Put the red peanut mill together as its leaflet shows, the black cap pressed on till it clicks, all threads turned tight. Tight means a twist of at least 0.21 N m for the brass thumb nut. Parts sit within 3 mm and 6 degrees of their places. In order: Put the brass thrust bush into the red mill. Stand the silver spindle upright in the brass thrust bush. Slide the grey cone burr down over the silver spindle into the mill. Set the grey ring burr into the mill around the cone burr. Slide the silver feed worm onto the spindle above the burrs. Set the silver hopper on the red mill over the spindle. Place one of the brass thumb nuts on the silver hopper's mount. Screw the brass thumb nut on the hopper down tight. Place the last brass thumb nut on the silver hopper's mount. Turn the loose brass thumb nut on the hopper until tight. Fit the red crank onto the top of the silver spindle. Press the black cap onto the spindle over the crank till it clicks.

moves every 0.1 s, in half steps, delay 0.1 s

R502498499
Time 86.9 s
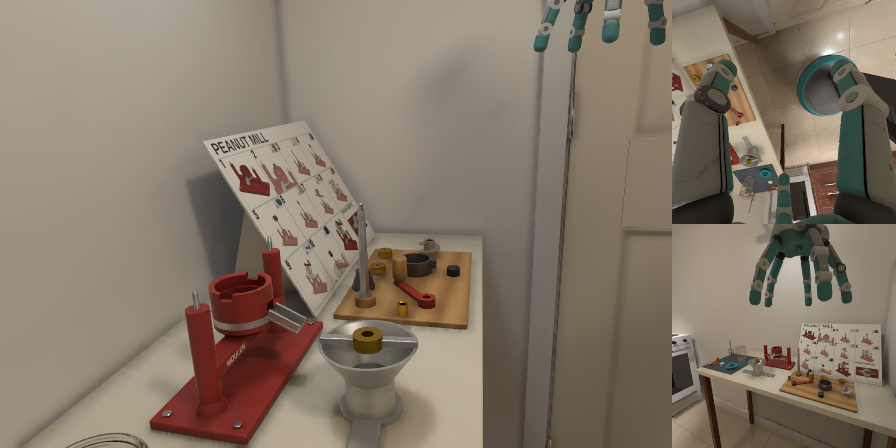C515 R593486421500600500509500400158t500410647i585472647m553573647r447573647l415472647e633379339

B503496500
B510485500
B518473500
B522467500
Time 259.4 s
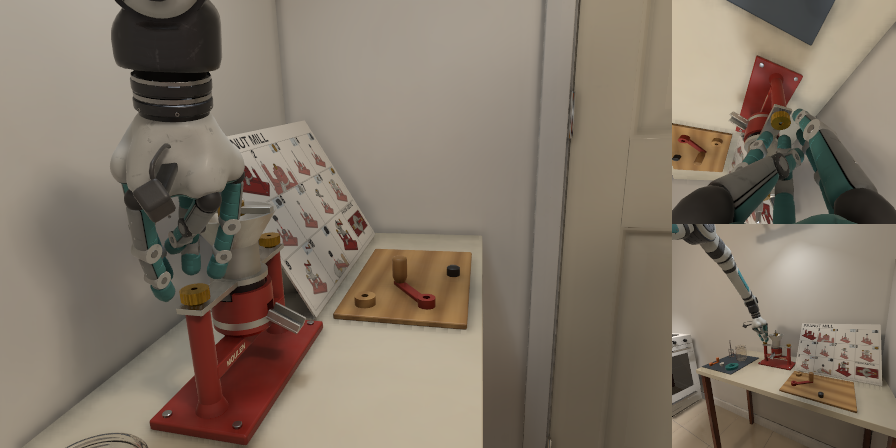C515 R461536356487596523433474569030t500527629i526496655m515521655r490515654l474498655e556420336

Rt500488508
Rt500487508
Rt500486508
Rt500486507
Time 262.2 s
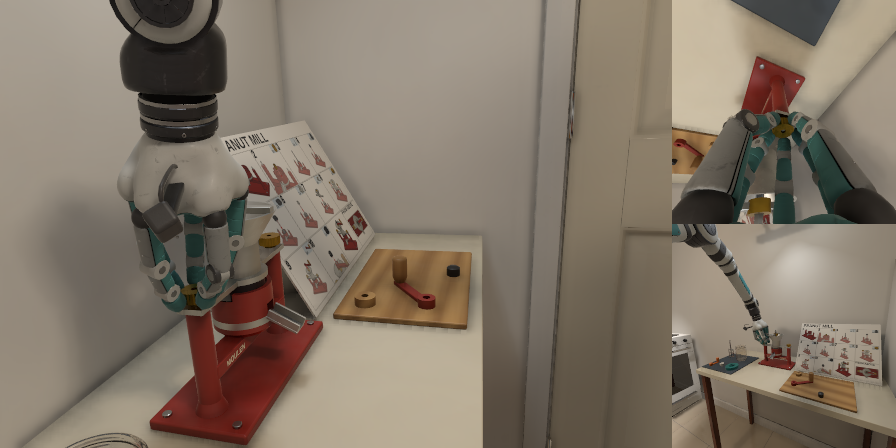C515 R462540357486596523432474569026t500479649i519496653m510515653r486520656l480495654e555422337

Rt500520493i490501496r510486494
Rt500522491i490502496m489483491r512484493l518502492
Rt500526487i492501497r512484492l518500493
Rt500529484m489481491r511484492
Rt500532479
Rt500534476m489480490
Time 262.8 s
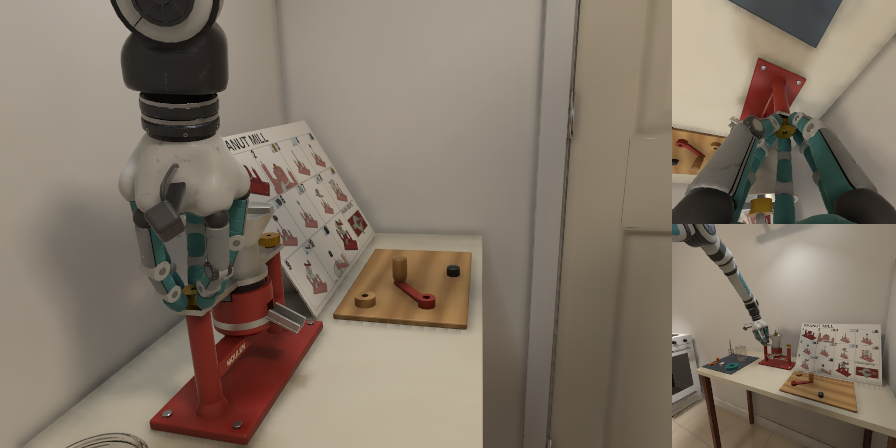C515 R462540356487597522432475569022t500483650i519496653m511517654r489517655l481497653e555422337

Rt500533476r511483492l517499493
R497498505501504502500
R495496507498530504500
R495496507495560507500
R494496508495580507500
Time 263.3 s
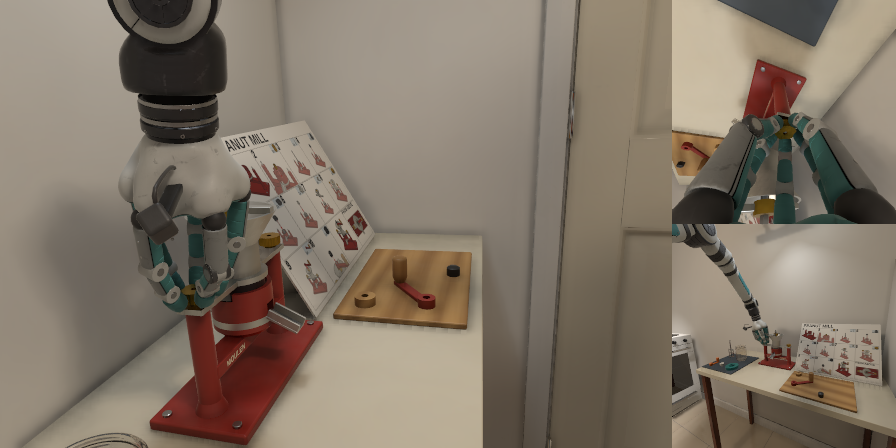C515 R462540356488597523439475575022t500485649i519497652m511518654r489518655l481498653e554423337

R492496509494592505500
R494496511495596504500
R495496512498596504500
R496496514500594503500
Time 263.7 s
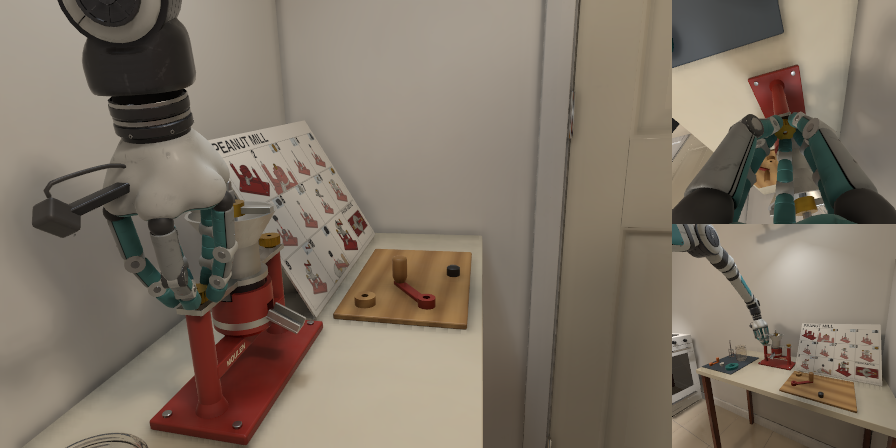C515 R462540356501597523499477597022t500484649i519496652m511518654r489518655l481498653e551430337

R499496514501588502500
R502498514503582500500
R502498514504576502500
R503496513506568500500
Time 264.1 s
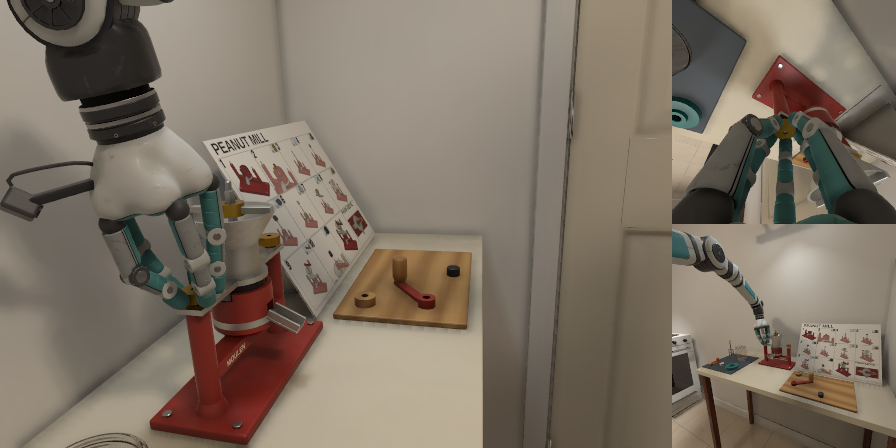C515 R461540356514597518559477577022t500484649i519495653m513517654r490518655l481499653e547441338

R506496513506558500500
R506498513504536502500
R507498515503514500500
hold
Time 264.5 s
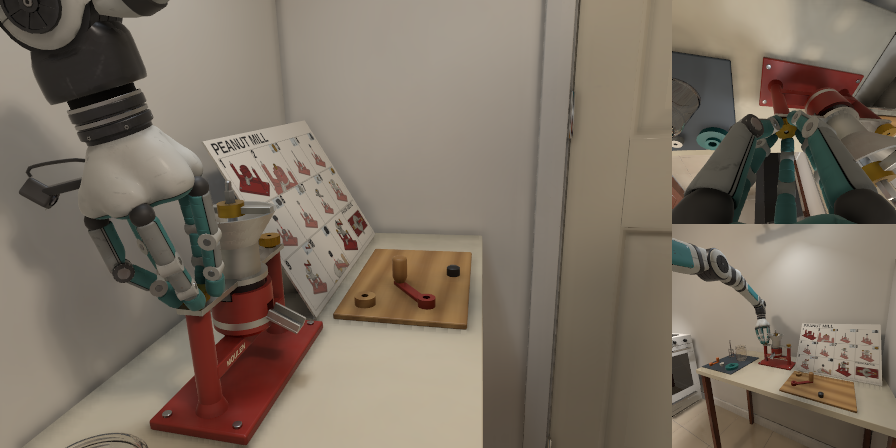C515 R461540356520597514585475547022t500485649i520493653m516516654r493519654l483498652e546448339

hold
R507488515t500527490i505503502m498504501r494503501l491501503
R509480513502496499500t500549473m498505501r493504501l490501503
R509476511502468499500t500547474i505504502m498506501r495501501l488501503
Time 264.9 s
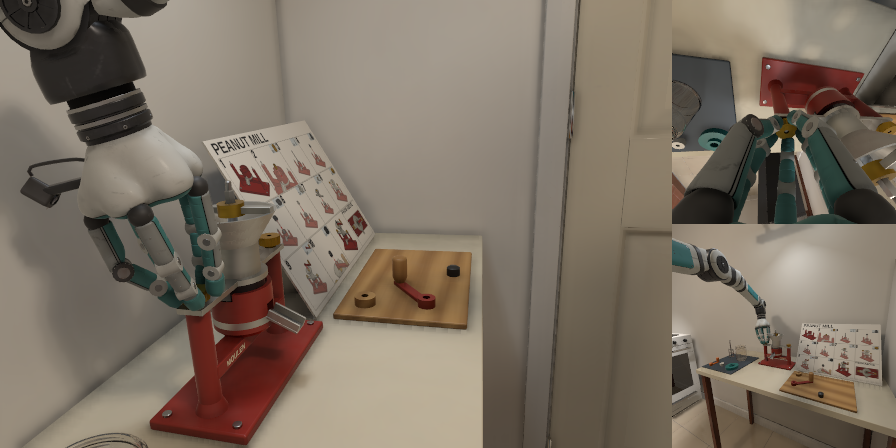C515 R461540356520597514585475547023t500484650i521493653m516516655r492519654l482498653e546448339

R513478512502438496500t500547469i503502501m498504501r497502501l495500501
R518486511502424493500t500537474i501501500m500501500r500501500l500499500
R506492498502422496500t500504497
R500500494500420494500t500496505i499499500m502501500r501500500l501500500
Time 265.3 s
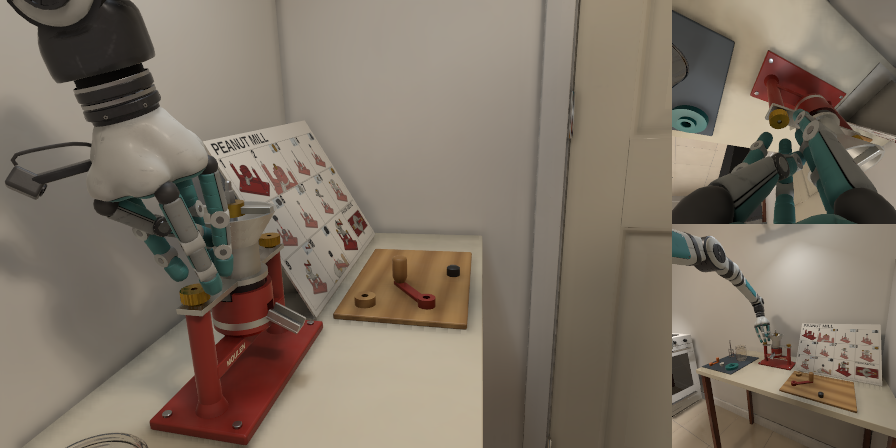C515 R462536358515596521560474576037t500531624i526497655m512520655r486522656l473499655e548439338

R500500494500420494500t500495505
R503498497499422496500m501500500
R504496499499422496500
R504496499499420496500
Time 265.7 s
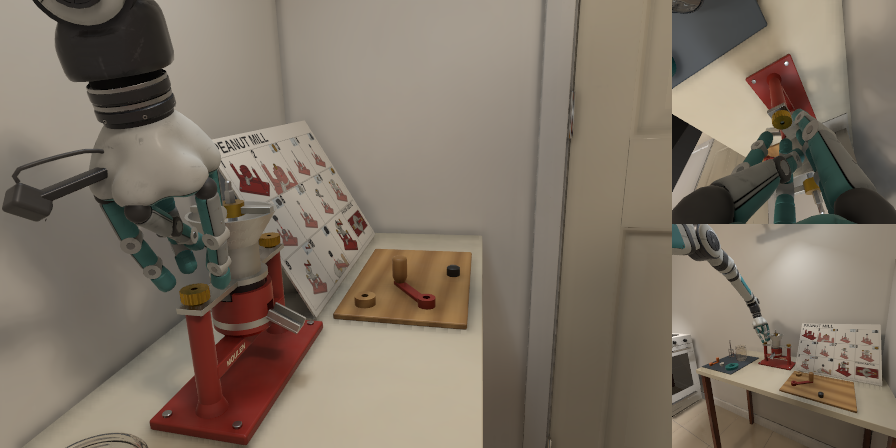C515 R461536357504596528505472596035t500526629i525496655m514521655r487522656l474498656e551430335

R504498499499420496500
R503498500500422497500
R504498502500428497500
R504498502500456497500
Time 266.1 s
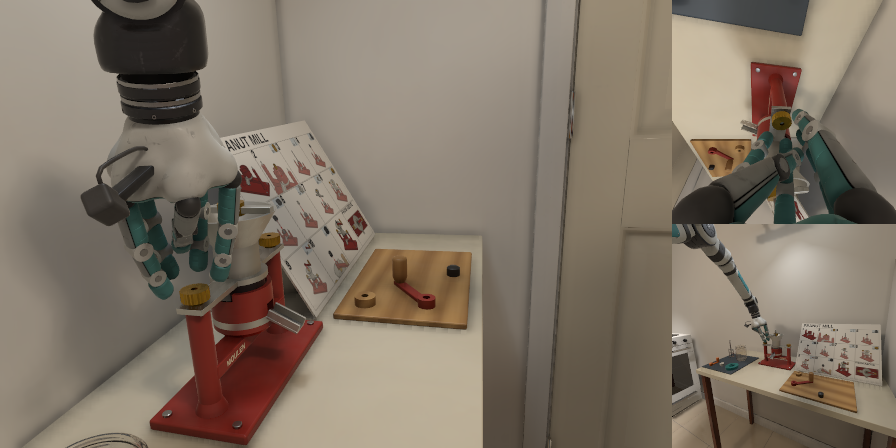C515 R461536356490596525448473581035t500526630i525496655m514521655r487522656l474499655e555422336

R501498502499484498500
hold
hold
Rt500491506
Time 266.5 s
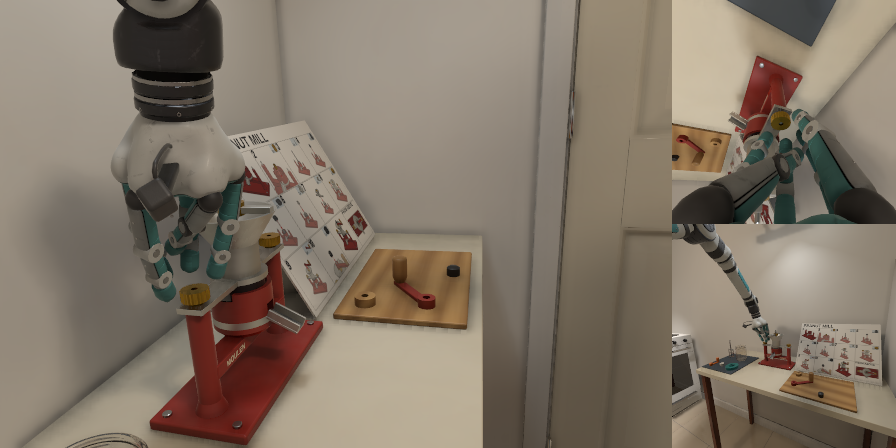C515 R461536356486596523432474569035t500526630i525496655m514521655r487522656l474499655e556420337

Rt500489508
Rt500488508
Rt500487507
Rt500486507
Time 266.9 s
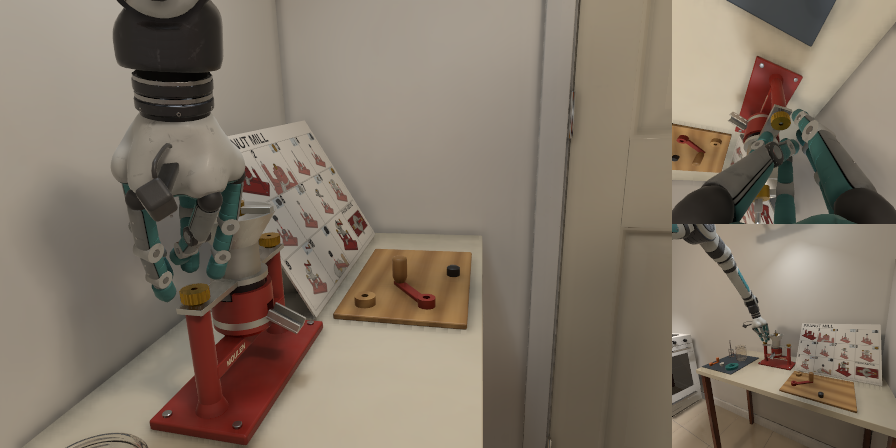C515 R461536356486596523432474569028t500516637i525496655m514521655r487522656l474499655e556420337

Rt500485506
Rt500485506
Rt500485505
Rt500485504
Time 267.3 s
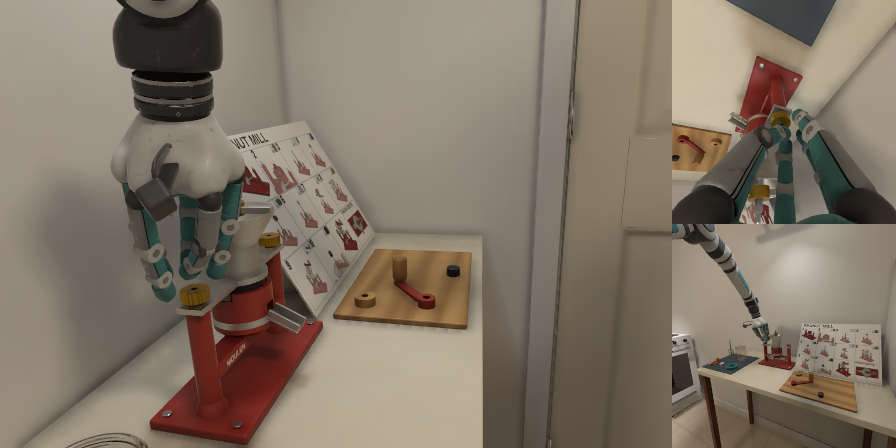C515 R461536356486596523432474569018t500500644i525496655m514521655r487522656l474499655e556420336

Rt500485503
Rt500485502
Rt500485501
Rt500485500
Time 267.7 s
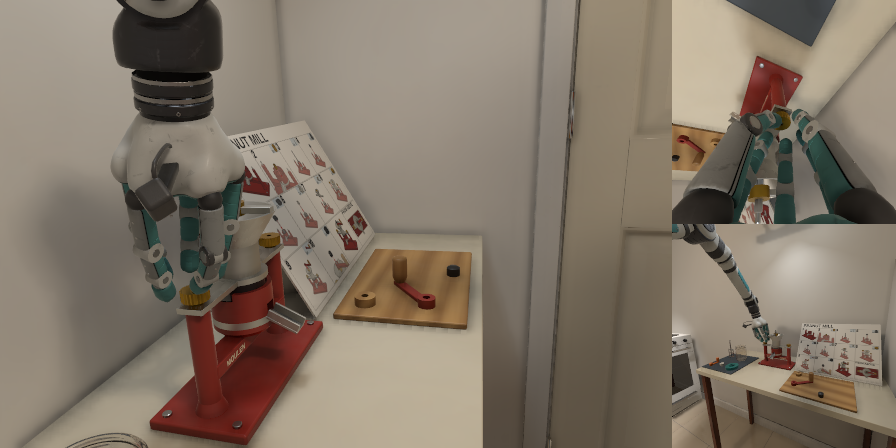C515 R461536356486596523432474569031t500479650i525496655m514521655r487522656l474499655e556420337

R504500502t500492498
Rt500500497
R503502503t500503497
R503506503
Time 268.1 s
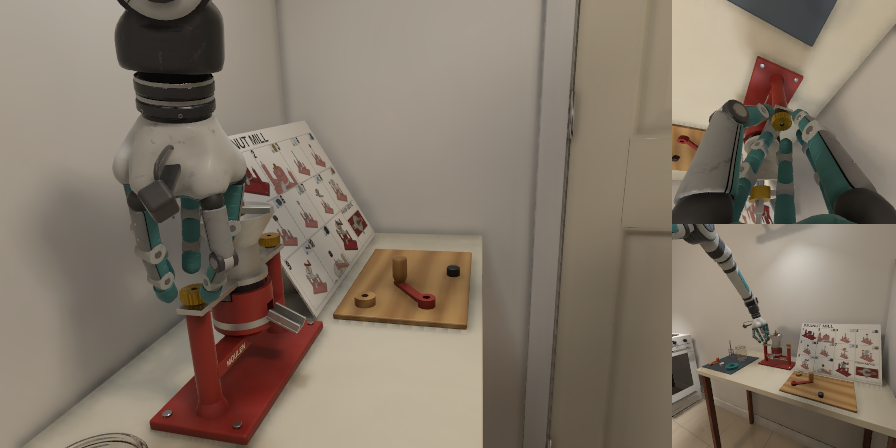C515 R462537356486596523432474569039t500467648i525496655m514521655r487522656l474499655e556420337

R503510503t500501499
R503510503t500503498
R503510503
R503508503t500501499
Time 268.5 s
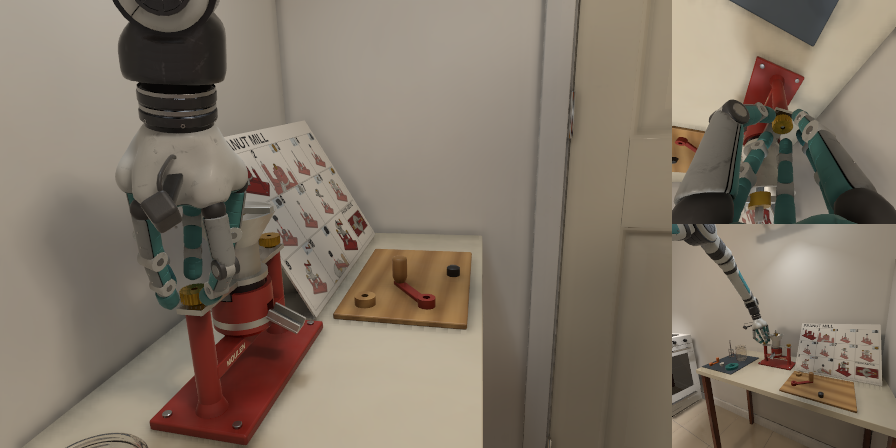C515 R462539357486596523432474569037t500471646i525496655m514521655r487522656l474499655e555421337

R503504503t500499501
Rt500497502
hold
hold
Rt500510503i496497499m498496498r499497499l502494499
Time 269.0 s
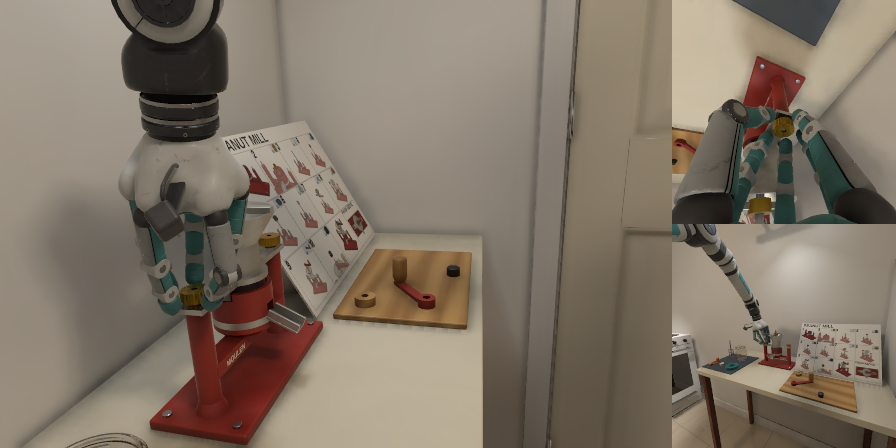C515 R462540357486596523432474569038t500470647i525496655m514521655r487522656l474499655e555422337

Ri485501495m491487495r505488496l513497496
Rt500513501i480503493m489484493r510483493l521501493
Rt500519495i481504492m489484492r511484492l519504492
Rt500521493i481504492m489484491r511484491l519504492
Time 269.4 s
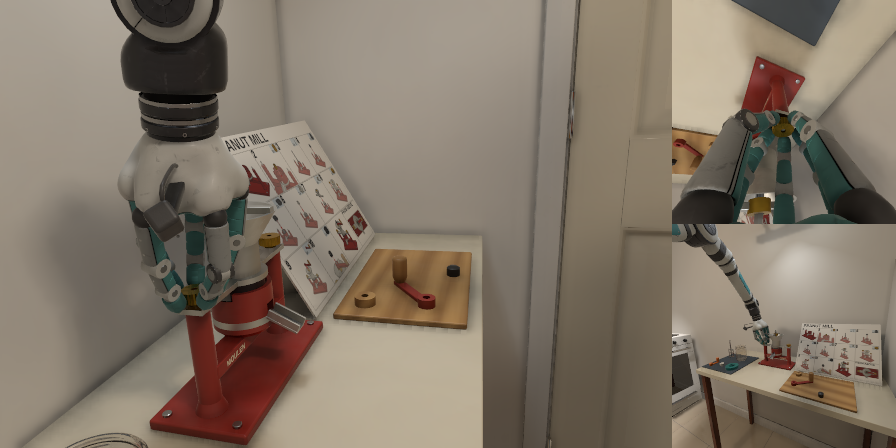C515 R462540357486596523432474569024t500478650i520494654m511515653r489516654l480495654e555422337

Rt500524490
Rt500528485
Rt500532480r510482491l518502492
Rt500534476i482502493m489482491l518501493
Rt500533476
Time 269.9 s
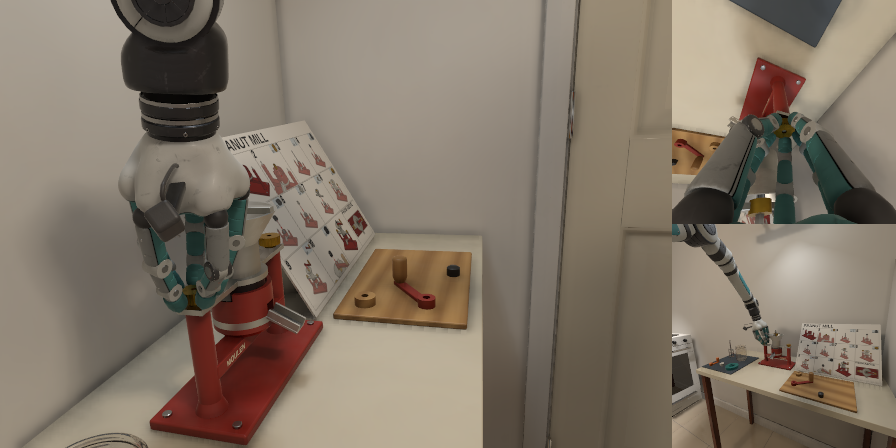C515 R462540356487597522432475569022t500482650i519496654m511517654r490517654l481497653e555422337

hold
hold
R497496505498532504500
R497496505495564507500
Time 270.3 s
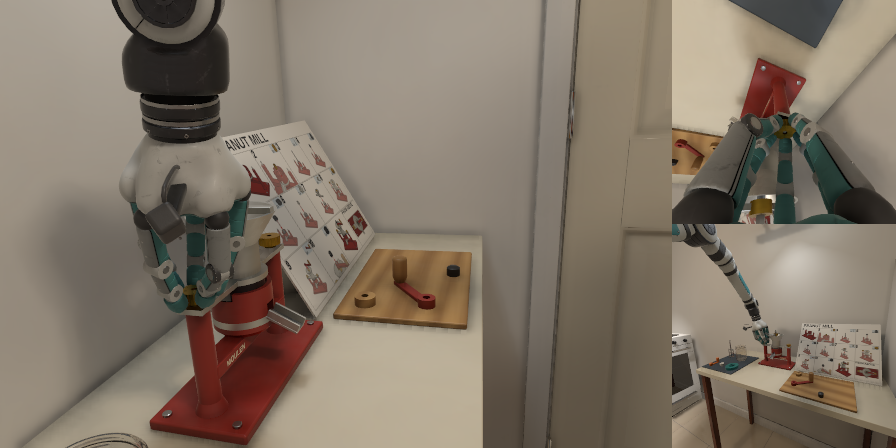C515 R462540356487597523434474571022t500484649i519497654m511517654r490518654l481498653e555422337

R495496507494582505500
R492498509494592505500
R492498509495596504500
R495498512497598503500i484506493m484485491r504477491l518496493
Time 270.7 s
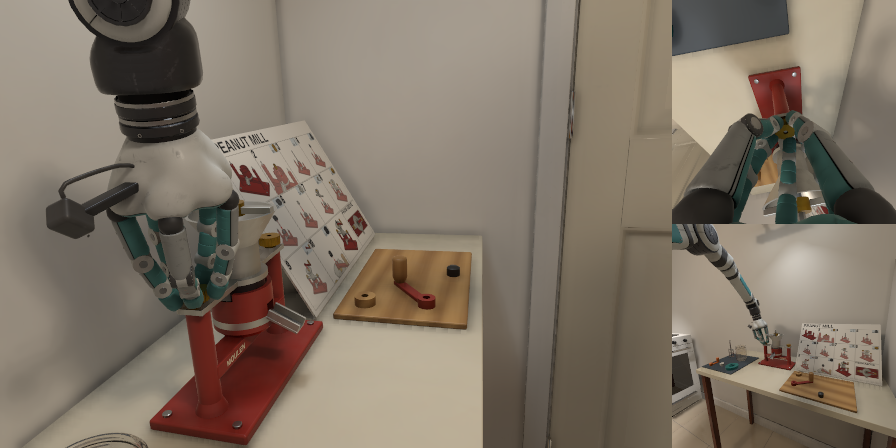C515 R462540356498597523490477597022t500485648i517492654m516514654r496521653l481501653e552427336

R496498514500596503500i487508494m482487491r501475491l519494493
R500498516503590500500t500528480i491510495m481491492r498474492l520493493
R503498516503584500500i494512496m481494493r495474493l520491493
R506498516504578502500i496513497m480496494r493474493l520490493
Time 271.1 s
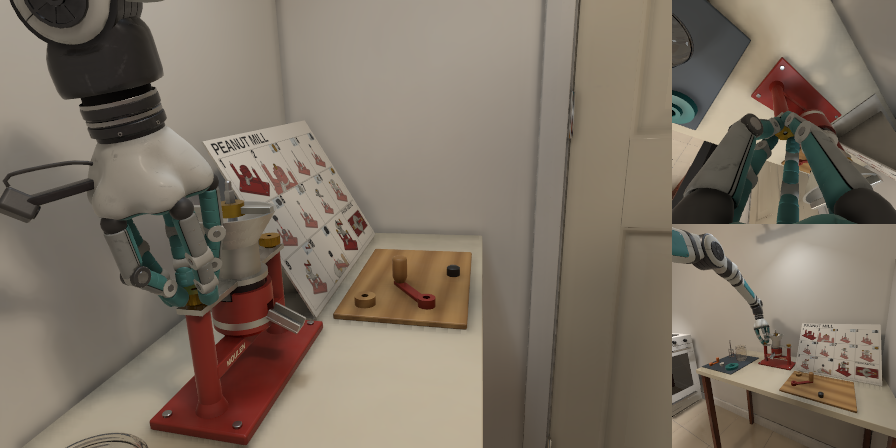C515 R461540356512597519553477582021t500487647i513490652m517510653r499522653l481500653e548438337

R509500516506570500500
R512506514506560498500
R513508512503538497500
Rt500521485i491507496
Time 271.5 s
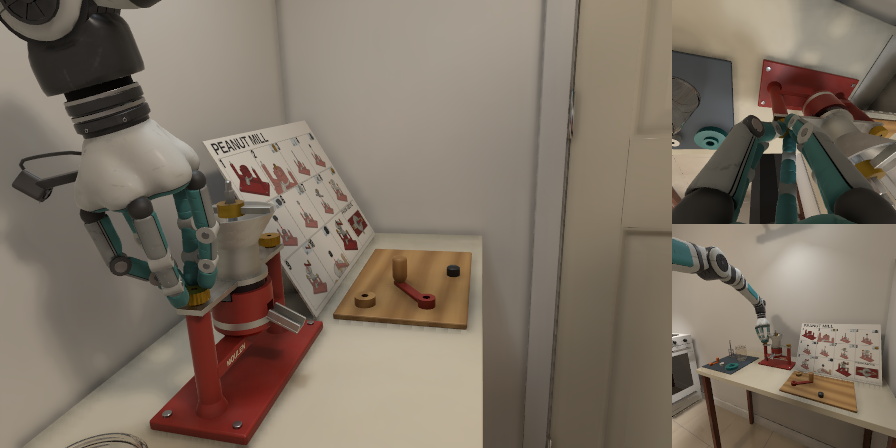C515 R460539357519597515584476549011t500491645i514495653m511508651r497517652l488488652e546447339

R518508511t500519487i489506495
Rt500518489i487506494
Rt500517490i488506494
R516506510t500526488i508502502m502510504r493503502l486512503
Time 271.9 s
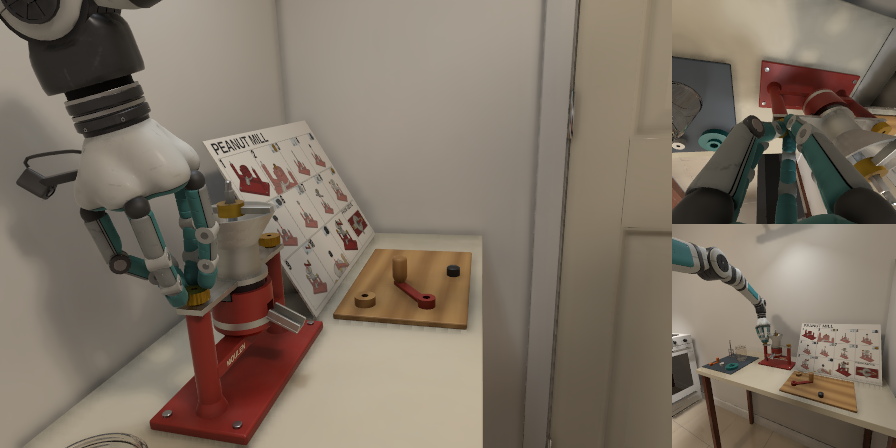C515 R460539357519597515585476547011t500491645i513494652m511508651r496517652l488487652e546447339

R516492510t500541478i510502503m503512504r494505502l487514503
R518474511t500539478i511502503m504510503r495507503l483513503
R520450511t500537477i509500502m504507502r496506502
R515424508i504500500m502503501r499503501l498499500
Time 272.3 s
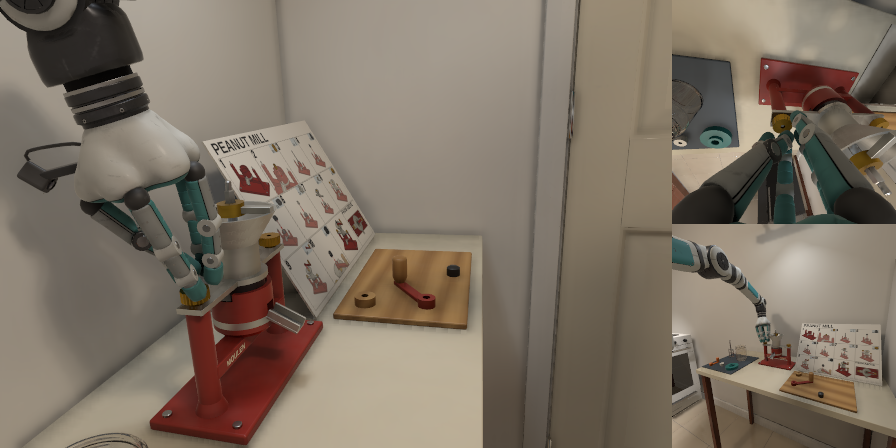C515 R460537357520597514585476546018t500507644i522496655m512519655r488519654l475500655e546446339

R507434502501500502500t500502498i501500500m503502501l502497500
R503470500t500497502m503501500
Rt500496503m502501500
Rm500501500
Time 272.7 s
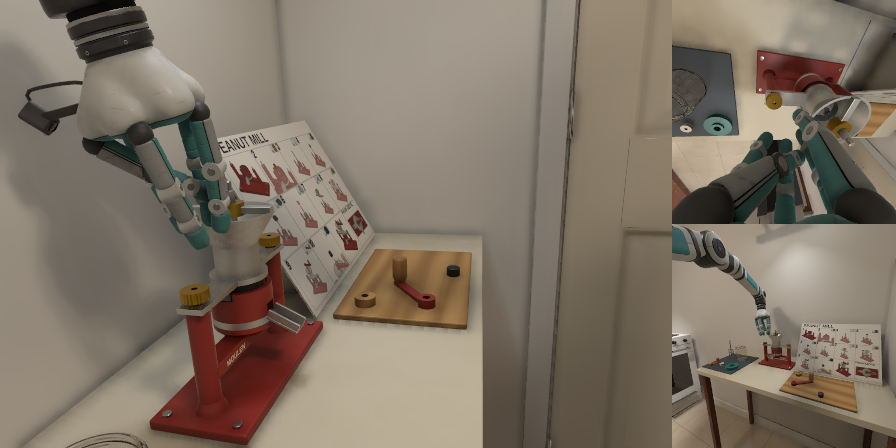C515 R462525358519597515586476546036t500528628i526496655m514520656r487522655l473499655e548437340

R501496502
hold
R507494499t500501500m500499500
R520476493494492505500
